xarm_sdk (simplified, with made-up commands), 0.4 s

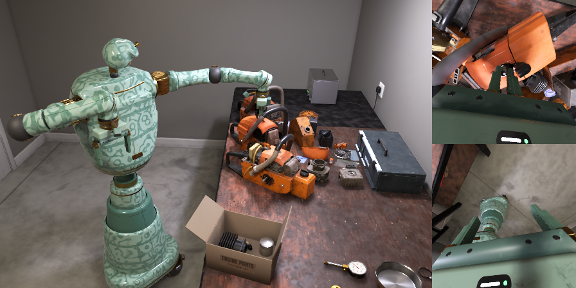R 401 -252 1213, 0 0 -100, 0 -100 0, 110. L 439 587 1085, -1 1 -100, -57 82 1, 14. Camera 1456 -810 1897, -60 63 -49, 72 69 -1
right.set_servo_cartesian([400.6, -251.6, 1213.4, -179.8, 0.3, 0.0])
right.set_gripper_position(850)
left.set_servo_cartesian([438.7, 587.0, 1085.1, 179.5, 0.0, -145.5])
left.set_gripper_position(105)

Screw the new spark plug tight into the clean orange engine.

right.set_servo_cartesian([400.6, -251.5, 1213.5, -179.8, 0.1, 0.1])
left.set_servo_cartesian([438.4, 586.8, 1109.2, 179.6, -0.1, -145.6])
